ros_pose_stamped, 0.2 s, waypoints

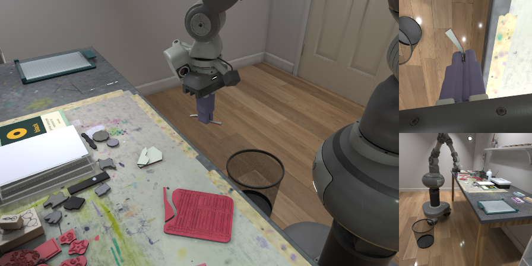R 439 -6 827, 0 1 -100, 53 85 1, 3. Camera 319 594 1215, 18 -79 -58, -98 -21 -1
pose: {position: {x: 0.4390, y: -0.0062, z: 0.8266}, orientation: {x: -0.277, y: -0.961, z: -0.003, w: 0.000}}
gripper: {position: 0.0030}

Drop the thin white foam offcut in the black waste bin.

pose: {position: {x: 0.4215, y: -0.0605, z: 0.8001}, orientation: {x: -0.302, y: -0.953, z: 0.001, w: -0.001}}
gripper: {position: 0.0005}
